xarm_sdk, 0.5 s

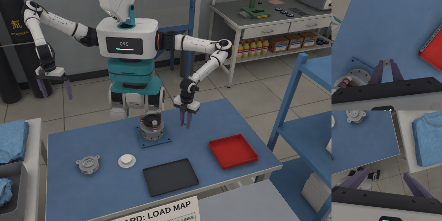R 395 -321 226, 0 0 -100, 0 -100 0, 128. L 377 364 80, 0 0 -100, 40 92 0, 26. Base. Camera 1463 395 1068, -77 -10 -63, -13 99 0
right.set_servo_cartesian([394.6, -320.9, 226.0, -180.0, 0.0, 0.0])
right.set_gripper_position(850)
left.set_servo_cartesian([377.3, 364.5, 79.6, -180.0, 0.0, 156.5])
left.set_gripper_position(175)
base.move(0.0, 0.0, 0.0)

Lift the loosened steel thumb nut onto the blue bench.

right.set_servo_cartesian([394.7, -321.1, 226.2, -180.0, 0.0, 0.0])
left.set_servo_cartesian([377.0, 367.3, 15.1, -180.1, 0.0, 138.0])
left.set_gripper_position(0)
